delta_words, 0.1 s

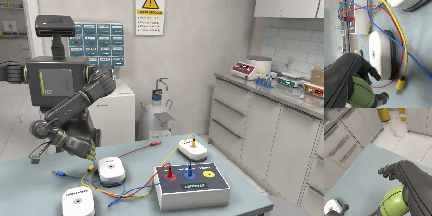R -647 243 845, 73 57 -37, -62 32 -72, 96, tips 15 -12 123, 21 106 124, 4 106 125, -13 107 122, -28 104 102. L -277 542 862, 21 74 64, -94 -4 35, 15, tips 15 -25 125, 15 -68 125, 6 -44 74, -10 -40 66, -21 -40 59. Base. Camera 608, 1 35 94, 100 -3 0

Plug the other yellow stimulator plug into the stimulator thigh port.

R right 0 tipaway 0 L left 2 down 16 away 2 tipnear 2 ccw 3 tipright 1t500500499i500500500m500500500r500500500l499500500 B500500500
